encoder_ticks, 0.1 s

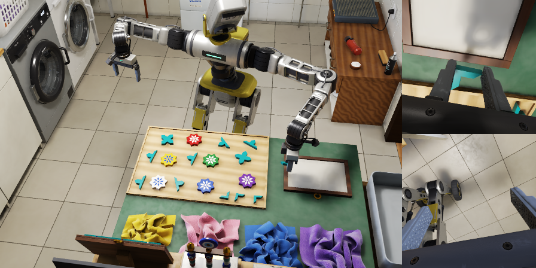R joints 117 94 -93 127 -76 110 -144, 280 -380 194, 0 0 -100, 0 -100 0, 110. L joints 112 79 -118 91 94 -83 114, 411 472 80, 1 -1 -100, 97 23 1, 36. Torso joints 367. Base. Camera 1533 637 1413, -62 -31 -72, -42 91 -3
3379,3117,990,3492,1178,3300,405,110,3318,2942,708,3086,3121,1105,3350,36,367,0,0,2048

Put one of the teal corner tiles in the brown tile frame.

3379,3117,990,3492,1178,3300,405,110,3325,3019,724,3071,3090,1072,3277,15,367,0,0,2048
